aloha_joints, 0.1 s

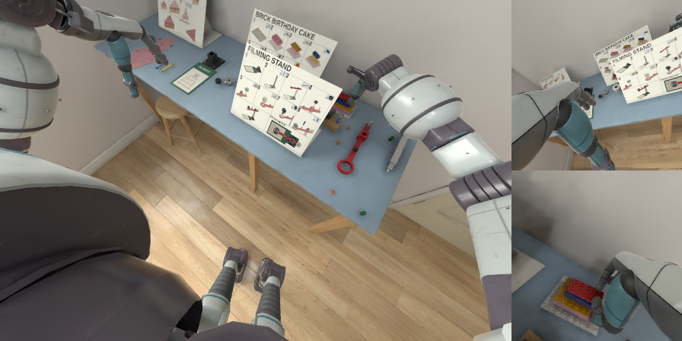R joints 79 33 -65 72 34 -62 62, 921 -217 70, 3 8 -100, 95 -30 0, 7, tips 24 38 133, 27 75 136, 9 55 79. L joints 16 57 30 136 62 -96 24, 493 449 347, 0 0 -100, -100 0 0, 119, tips 21 14 152, 30 -130 154, 6 -130 154. Torso joints 495. Base. Camera 163 18 678, 39 13 -91, 31 -95 0
[0.286, 0.992, 0.524, 2.368, 1.075, -1.681, 0.422, 1.00, 0.021, 0.014, 0.152, 0.030, -0.130, 0.154, 0.006, -0.130, 0.154, 1.370, 0.568, -1.138, 1.257, 0.586, -1.086, 1.076, 0.06, 0.024, 0.038, 0.133, 0.027, 0.075, 0.136, 0.009, 0.055, 0.079, 0.495, 0.000, 0.000, 0.000]

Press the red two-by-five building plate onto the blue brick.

[0.286, 0.991, 0.522, 2.367, 1.074, -1.681, 0.422, 1.00, 0.021, 0.014, 0.152, 0.030, -0.130, 0.154, 0.006, -0.130, 0.154, 1.370, 0.567, -1.139, 1.256, 0.583, -1.085, 1.076, 0.00, 0.025, 0.047, 0.130, 0.028, 0.066, 0.132, 0.009, 0.055, 0.079, 0.495, 0.000, 0.000, 0.000]
